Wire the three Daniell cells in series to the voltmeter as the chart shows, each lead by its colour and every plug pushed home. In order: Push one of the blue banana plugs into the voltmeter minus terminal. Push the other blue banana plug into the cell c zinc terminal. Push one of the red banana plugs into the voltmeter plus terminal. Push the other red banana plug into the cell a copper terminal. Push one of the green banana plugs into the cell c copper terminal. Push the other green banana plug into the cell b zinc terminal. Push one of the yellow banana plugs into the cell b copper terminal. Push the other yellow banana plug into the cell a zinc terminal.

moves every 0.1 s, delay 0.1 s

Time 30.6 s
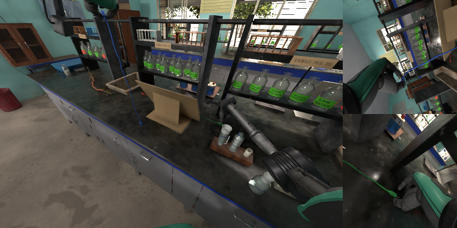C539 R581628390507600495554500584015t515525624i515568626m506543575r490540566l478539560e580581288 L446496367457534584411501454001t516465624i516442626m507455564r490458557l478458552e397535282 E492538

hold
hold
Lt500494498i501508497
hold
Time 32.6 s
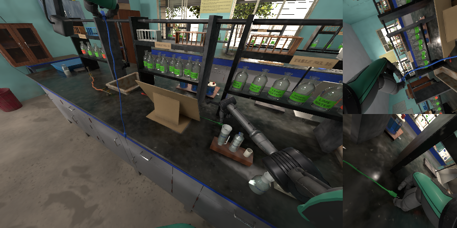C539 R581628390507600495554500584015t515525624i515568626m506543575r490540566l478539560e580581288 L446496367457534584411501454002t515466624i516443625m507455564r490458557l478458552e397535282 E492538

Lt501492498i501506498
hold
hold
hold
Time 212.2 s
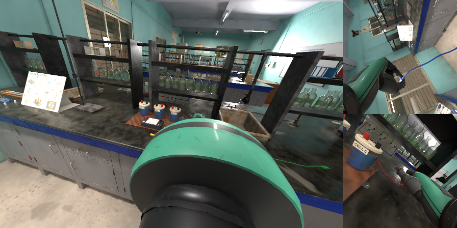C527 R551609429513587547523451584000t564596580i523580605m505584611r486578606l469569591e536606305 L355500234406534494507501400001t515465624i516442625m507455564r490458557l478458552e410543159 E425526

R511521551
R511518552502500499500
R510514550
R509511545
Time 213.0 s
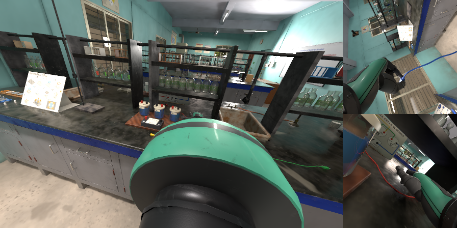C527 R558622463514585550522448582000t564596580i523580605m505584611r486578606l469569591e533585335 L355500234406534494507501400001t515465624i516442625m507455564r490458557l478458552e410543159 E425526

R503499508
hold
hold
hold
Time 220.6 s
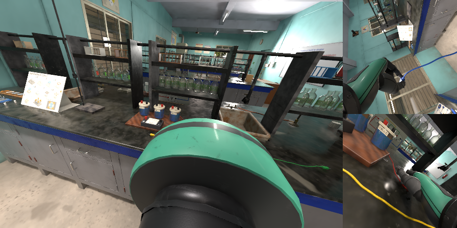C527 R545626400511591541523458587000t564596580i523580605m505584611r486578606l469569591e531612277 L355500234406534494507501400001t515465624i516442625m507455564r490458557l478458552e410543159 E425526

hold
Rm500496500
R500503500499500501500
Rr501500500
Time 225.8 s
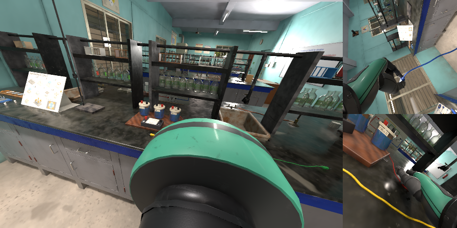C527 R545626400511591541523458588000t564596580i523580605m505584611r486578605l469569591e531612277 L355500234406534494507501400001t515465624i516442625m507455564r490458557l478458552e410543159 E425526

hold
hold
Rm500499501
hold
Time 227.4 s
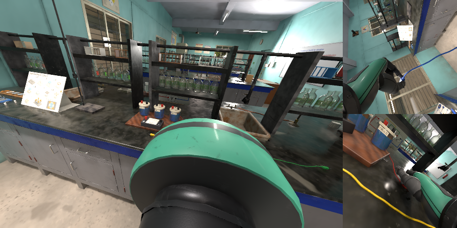C527 R545626400511591541523458588000t564596580i523580605m504584611r486578605l469569591e531612277 L355500234406534494507501400001t515465624i516442625m507455564r490458557l478458552e410543159 E425526

hold
hold
hold
hold
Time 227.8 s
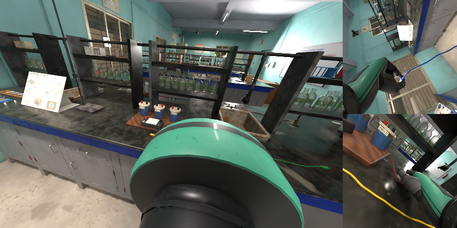C527 R545626400511591541523458588000t564596580i523580605m505584611r486578605l469569591e531612277 L355500234406534494507501400001t515465624i516442625m507455564r490458557l478458552e410543159 E425526

hold
hold
hold
hold
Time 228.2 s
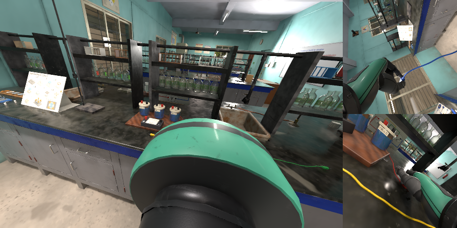C527 R545626400511591541523458588000t564596580i523580605m505584611r486578605l469569591e531612277 L355500234406534494507501400001t515465624i516442625m507455564r490458557l478458552e410543159 E425526

hold
Rm501499501
hold
hold
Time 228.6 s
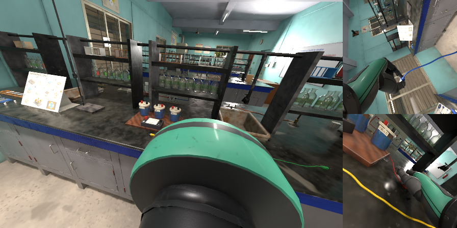C527 R545626400511591541523458588000t564596580i523580605m505584611r486578605l469569591e531612277 L355500234406534494507501400001t515465624i516442625m507455564r490458557l478458552e410543159 E425526

hold
R500492504m500499501e511497505 L501498489500497500500
R501479507e521494511 L502496477500494500500
R502463508m499500500e523493516 L503494467500491500500
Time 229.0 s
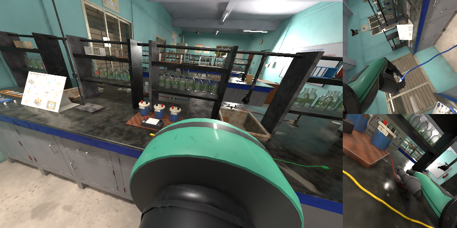C527 R545624400511591540524458588000t564596580i523580605m505584612r486578605l469569591e533611277 L356499231406534491510501400001t515465624i516442625m507455564r490458557l478458552e411543158 E425526

R501453504 L503493462500490500500
R496447500500499501500 L502493459500490500500t501492497
R489446497499497502500 L501493460500490500500t501490497i501509498
R477451498497495504500 L501494461500489500500t501492498i501507498m500500499r500499499l500500499
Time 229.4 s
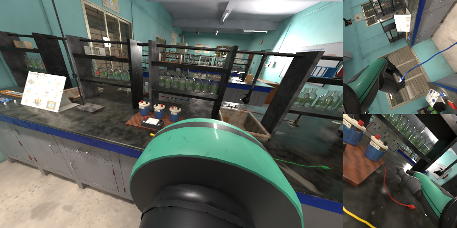C527 R544606401510591540523459588000t564596580i523580605m505584611r486578605l469569591e540609284 L356497215408534479522501403001t515465624i516442625m507455564r490458557l478458552e412542151 E425526

R465459500495492506500 L502493461500489500500t501493498
R455468501493490508500 L502494461500489499500t501494498
R451474501493489509500 L502494461500489499500m500500501l501500501
R449476501493488510500 L502493461500489500500t501493498r500500501
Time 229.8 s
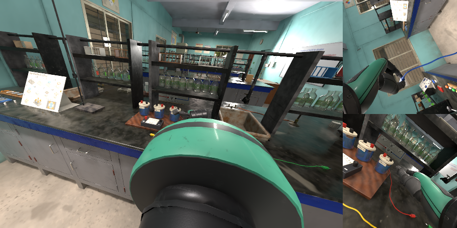C527 R529591401497594534516467593000t564596580i523580605m504584611r486578605l469569591e542606296 L357494199413534466537501407001t516465624i516442626m507455563r490457556l478458551e415541143 E425526

R449477501493488510500e492490535 L502493460499490500500
R448477500493488510500e490489535 L502493460499490500500
R449478499493488511500e487489533 L502494460500489500500
R449479496492487511500 L501494461500489500500
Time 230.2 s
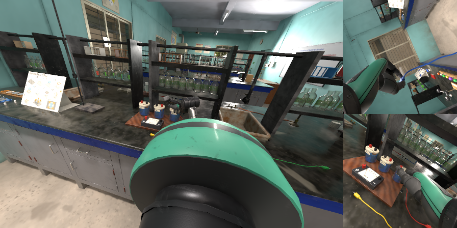C527 R508582401480595523504478597000t564596580i523580605m504584611r486578605l469569591e538602310 L358492182418534454550501413001t516465624i516442626m507455564r490457557l479458552e419540136 E425526

R449480493492486511500 L501493461500489500500
R451482490492486511500 L501493460500490500500
R454483487492486512500 L502494460500490500500
R457485484491487512500 L502494460500490500500
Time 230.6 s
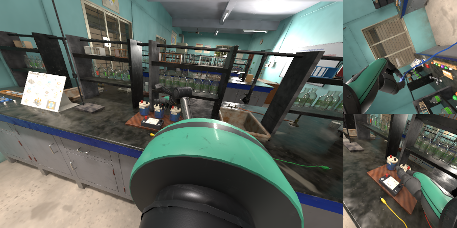C527 R487574397462592506488488599000t564596580i523580605m504584611r486578605l469569591e532598321 L359489166426534442562501421001t516465624i516442626m507455564r490457558l479458552e423539130 E425526

R459487481492486512500 L502494460500489500500
R462490478492486512500 L501493460500489500500
R465492475492486512500 L501493461500489500500
R466493474491487512500 L501494462500490500500
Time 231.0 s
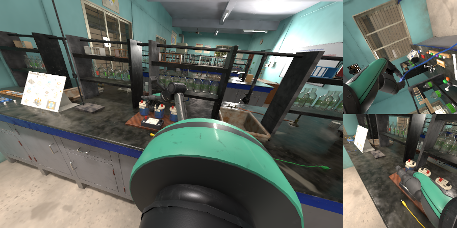C527 R470569389448585487470496595000t564596580i523580605m504584611r486578605l469569591e524597326 L359487149435534432573501431001t516465624i516442626m507455564r490457558l479458552e427538126 E425526

R467493474492487511500e491502499 L502495465500491500500
R472494478493489510500e501500500 L501496473500493500500
R478495482494491508500e501500499 L501496482499495500500
R485497488496493506500 L501498491
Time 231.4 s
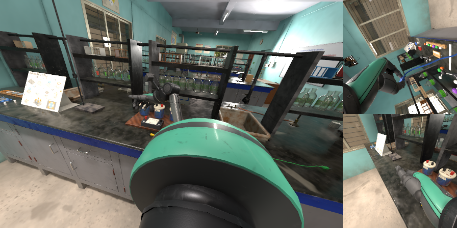C527 R457566378440574470455500589000t564596580i523580605m504584611r486578605l469569591e520597326 L360485136443534425580501440001t516465624i516442626m507455564r490457558l479458552e430537122 E425526

R490498493497496504500
R495500497499498502500
hold
hold
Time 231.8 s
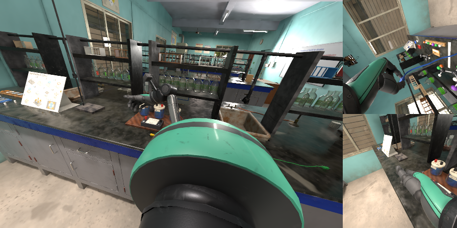C527 R453566375439570464450501587000t564596580i523580605m504584611r486578605l469569591e519598326 L360485134444534424581500441001t516465624i516442626m507455564r490457558l479458552e431537122 E425526

R500499500
hold
hold
B500500499
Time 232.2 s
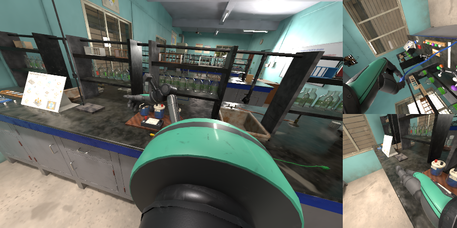C527 R453565375439570464450501587000t564596580i523580605m504584611r486578605l469569591e519598326 L360485134444534424581500441001t516465624i516442626m507455564r490457558l479458552e431537122 E425526

B502500494
B504499487
B506498480
R499501501 B508498473
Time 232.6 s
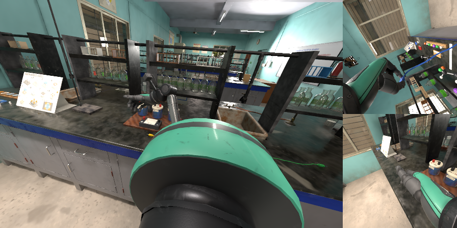C527 R453565376439570464450500587000t564596580i523580605m504584611r486578605l469569591e518598326 L360485134444534424581501441001t516465624i516442626m507455564r490457558l479458552e431537121 E425526

B511498465
B513497458
B515496452
Lt500493498 B517495446
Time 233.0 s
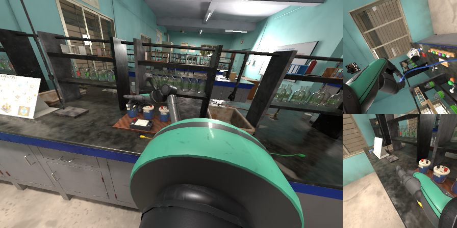C527 R453565375439571464450501587000t564596580i523580605m504584611r486578605l469569591e518598326 L360485134444534424581501441001t516465624i516442626m507455564r490457558l479458552e433537120 E425526

B519495439
B520495434
B522494429
B523493424
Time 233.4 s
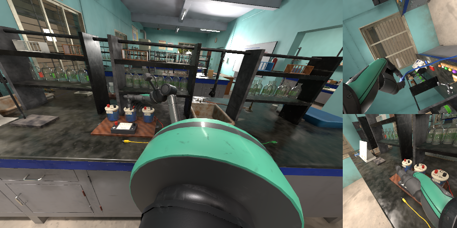C527 R453566375439570464450501587000t564596580i523580605m504584611r486578605l469569591e517598325 L360485134444534424581500441001t515465624i516442626m507455564r490457558l479458552e434537119 E425526

B525493420
B525493417
B526492414
B527492412
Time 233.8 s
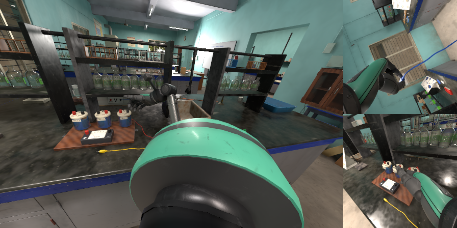C527 R453565375439570464450501587000t564596580i523580605m504584611r486578605l469569591e517598326 L360485134444534424581500441001t515465624i516442626m507455564r490457558l479458552e435537119 E425526

B528492411
B528492410
B527492409
B527492409
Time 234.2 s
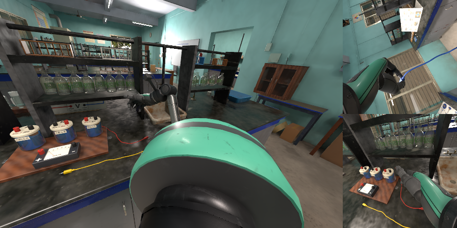C527 R453565375439570464450501587000t564596580i523580605m504584611r486578605l469569591e517598326 L360485134444534424581500441001t515465624i516442626m507455564r490457558l479458552e436537119 E425526

B527492410
B527492412
B526492414
B526492417
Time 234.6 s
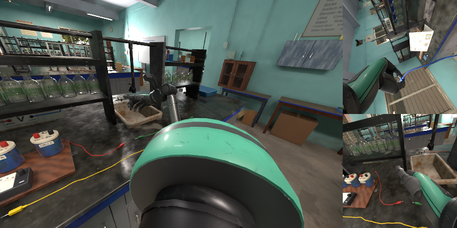C527 R453565375439570464450501587000t564596580i523580605m504584611r486578605l469569591e517598325 L360485134444534424581500441001t515465624i516442626m507455564r490457558l479458552e435537119 E425526

B525493420
B523494425
B521494429
B520495434
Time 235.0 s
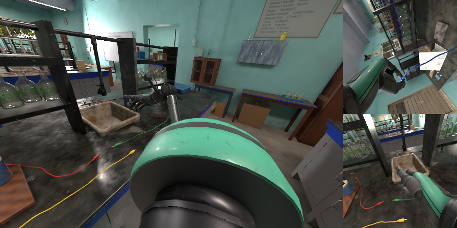C527 R453566375439570464450501587000t564596580i523580605m504584611r486578605l469569591e518598325 L360485134444534424581500441001t515465624i516442626m507455564r490457558l479458552e435537119 E425526

B519495439
B517496445
B515496451
B513497458
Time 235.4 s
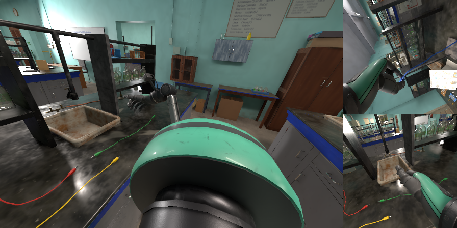C527 R453566375439570464450501587000t564596580i523580605m504584611r486578605l469569591e518598325 L360485134444534424581500441001t515465624i516442626m507455564r490457558l479458552e434537120 E425526

B511497465
B509498472
B506498480
B504499488
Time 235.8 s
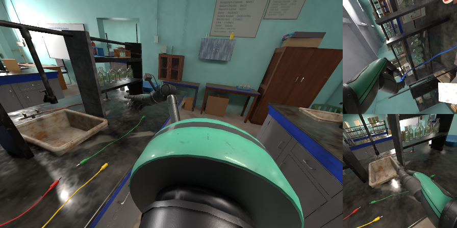C527 R453566375439570464450501587000t564596580i523580605m504584611r486578605l469569591e518598325 L360485134444534424581500441001t515465624i516442626m507455564r490457558l479458552e432537121 E425526

B502500494
hold
hold
hold
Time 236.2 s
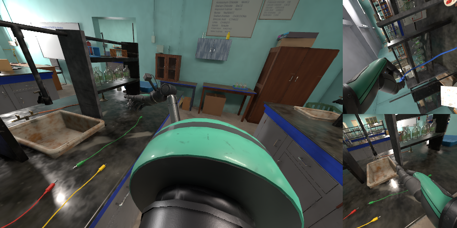C527 R453566375439570464450501587000t564596580i523580605m504584611r486578605l469569591e519598326 L360485134444534424581500441001t515465624i516442626m507455564r490457558l479458552e431537122 E425526

hold
hold
hold
hold
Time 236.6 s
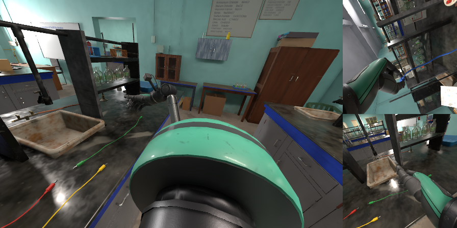C527 R453566375439570464450501587000t564596580i523580605m504584611r486578605l469569591e519598326 L360485134444534424581500441001t515465624i516442626m507455564r490457558l479458552e431537122 E425526

E502500
E514501
E538501
E568502
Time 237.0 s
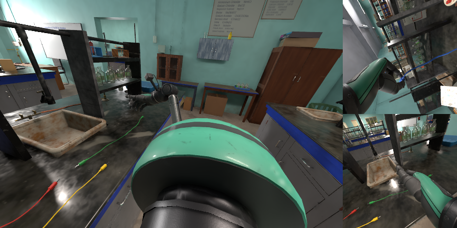C527 R456565376438570466452501588000t564596580i523580605m504584611r486578605l469569591e521598325 L358485138443534425579500439001t515465624i516442626m507455564r490457558l479458552e428537123 E426526

E600502
E627502
E650503
E665503
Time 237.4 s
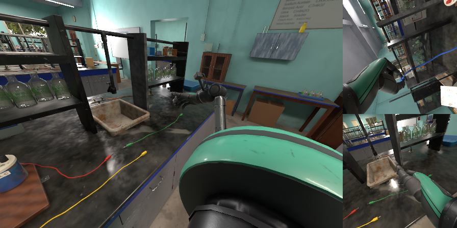C529 R518565380429570493490501600000t564596580i523580605m504584611r486578605l469569591e557597308 L334484199418534454549500413001t515465624i516442626m507455564r490457558l479458552e393536158 E449526

E674504
E674503
E666503
E650503
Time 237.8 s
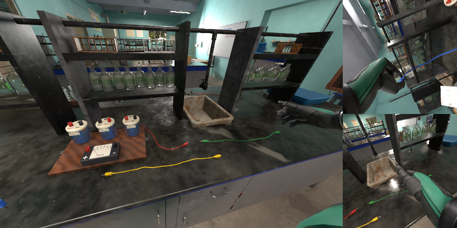C532 R612563330442570540557501582000t564596580i523580605m504584611r486578605l469569591e595596249 L354483311408534518481500402001t515465624i516442626m507455564r490457558l479458552e373535242 E490527

E628503
E599502
E566501
hold
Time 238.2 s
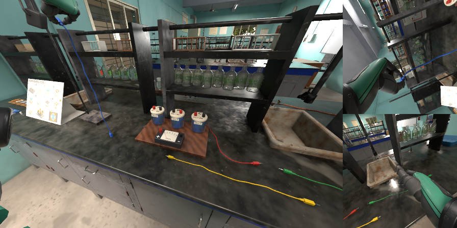C532 R647563258470570564591501542000t564596580i523580605m504584611r486578605l469569591e592596197 L415483371429534562434500425001t515465624i516442626m507455564r490457558l479458552e396534302 E520528

hold
hold
hold
hold
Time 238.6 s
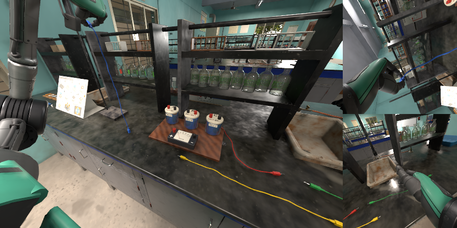C532 R649563246475570566594501535000t564596580i523580605m504584611r486578605l469569591e589596189 L427483377434534568428500430001t515465624i516442626m507455564r490457558l479458552e403534310 E525528

hold
hold
hold
hold
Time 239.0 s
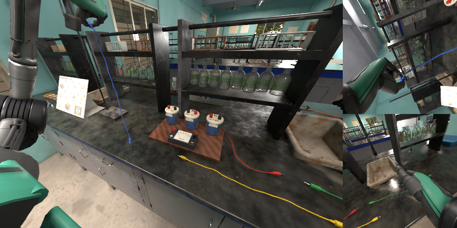C532 R650563246475570566594501535000t564596580i523580605m504584611r486578605l469569591e589596189 L428483377435534568428500430001t515465624i516442626m507455564r490457558l479458552e403534310 E525528

hold
hold
hold
hold
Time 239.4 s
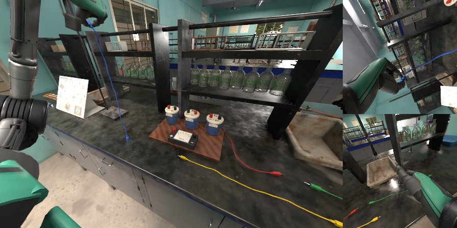C532 R650563246475570566594501535000t564596580i523580605m504584611r486578605l469569591e589596189 L428483377435534568428500430001t515465624i516442626m507455564r490457558l479458552e403534310 E525528

hold
hold
hold
hold
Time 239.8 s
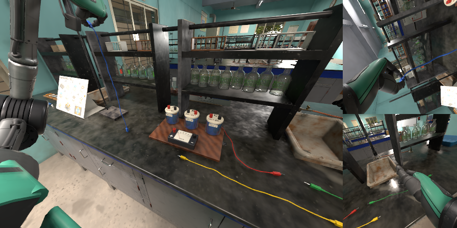C532 R650563246475570566594501535000t564596580i523580605m504584611r486578605l469569591e589596189 L428483377435534568428500430001t515465624i516442626m507455564r490457558l479458552e403534310 E525528

hold
hold
hold
hold
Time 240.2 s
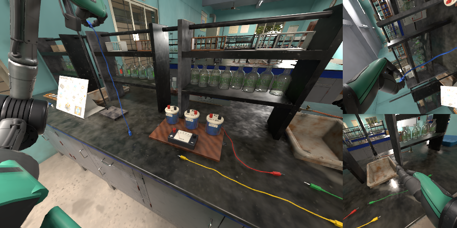C532 R650563246475570566594501535000t564596580i523580605m504584611r486578605l469569591e589596189 L428483377435534568428500430001t515465624i516442626m507455564r490457558l479458552e403534310 E525528

hold
hold
hold
hold
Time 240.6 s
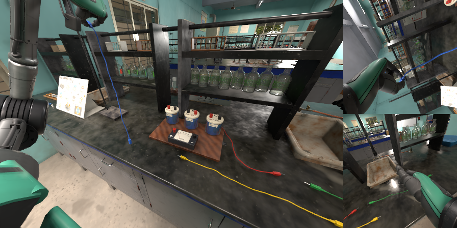C532 R650563246475570566594501535000t564596580i523580605m504584611r486578605l469569591e589596189 L428483377435534568428500430001t515465624i516442626m507455564r490457558l479458552e403534310 E525528

hold
hold
hold
hold
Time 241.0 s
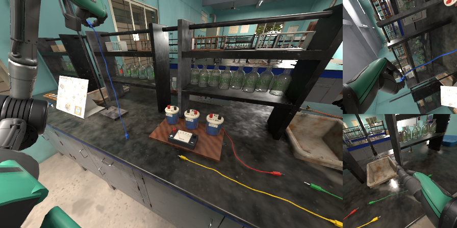C532 R650563246475570566594501535000t564596580i523580605m504584611r486578605l469569591e589596189 L428483377435534568428500430001t515465624i516442626m507455564r490457558l479458552e403534310 E525528

hold
hold
hold
hold
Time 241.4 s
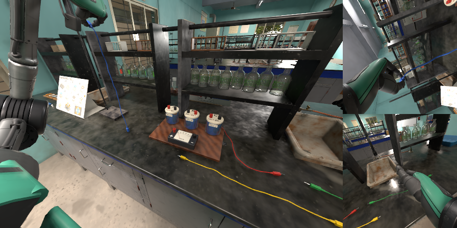C532 R650563246475570566594501535000t564596580i523580605m504584611r486578605l469569591e589596189 L428483377435534568428500430001t515465624i516442626m507455564r490457558l479458552e403534310 E525528

hold
hold
hold
hold
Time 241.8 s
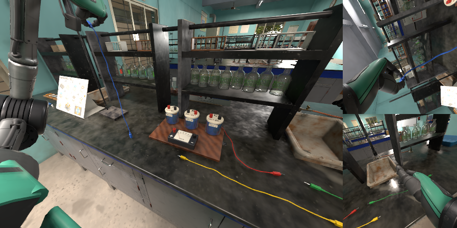C532 R650563246475570566594501535000t564596580i523580605m504584611r486578605l469569591e589596189 L428483377435534568428500430001t515465624i516442626m507455564r490457558l479458552e403534310 E525528

hold
hold
hold
hold
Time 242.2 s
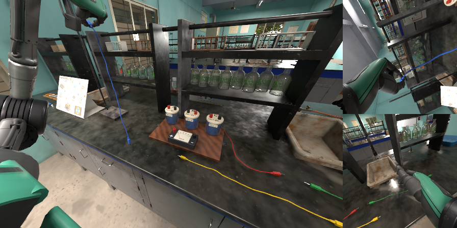C532 R650563246475570566594501535000t564596580i523580605m504584611r486578605l469569591e589596189 L428483377435534568428500430001t515465624i516442626m507455564r490457558l479458552e403534310 E525528

hold
hold
hold
hold
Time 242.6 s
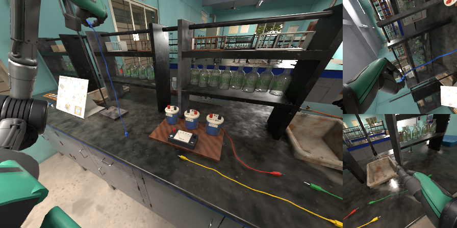C532 R650563246475570566594501535000t564596580i523580605m504584611r486578605l469569591e589596189 L428483377435534568428500430001t515465624i516442626m507455564r490457558l479458552e403534310 E525528

hold
hold
hold
hold
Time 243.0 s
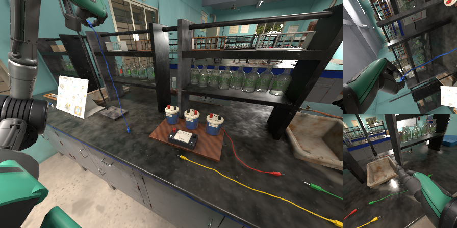C532 R650563246475570566594501535000t564596580i523580605m504584611r486578605l469569591e589596189 L428483377435534568428500430001t515465624i516442626m507455564r490457558l479458552e403534310 E525528

hold
L501511502498500497500
L501523505496499494500
L502533507494499492500
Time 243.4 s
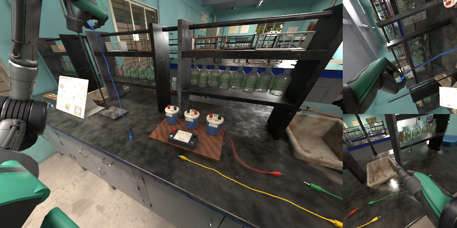C532 R649563246475570566594501535000t564596580i523580605m504584611r486578605l469569591e589596189 L428486378435536567428501430001t515465624i516442626m507455564r490457558l479458552e403535310 E525528

L502536508493499491500
L503539508492499490500
L504540508492499489500
L508542507492500487500
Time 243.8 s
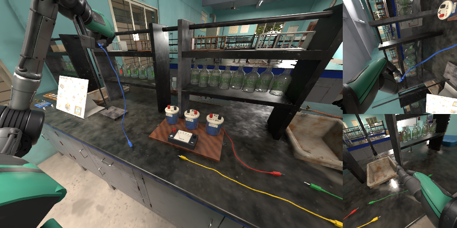C532 R650563246475570566594501535000t564596580i523580605m504584611r486578605l469569591e589596189 L429501381440551562430503429001t515465624i516442626m507455564r490457558l479458552e399540307 E525528

L515542506491501485500
L526538501491503484500t501494499i502508498
L537534496492506484500
L543532493492507484500i501508497
